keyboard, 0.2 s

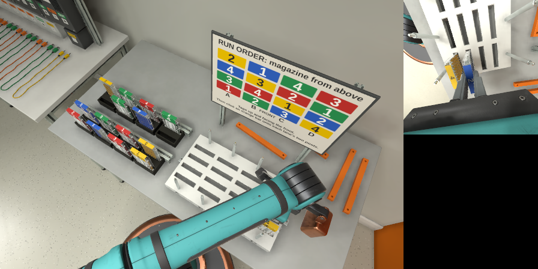R 197 750 154, 0 100 0, 53 0 85, 13. Base. Camera 905, -3 88 48, 100 3 0

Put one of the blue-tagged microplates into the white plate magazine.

> f15 x13
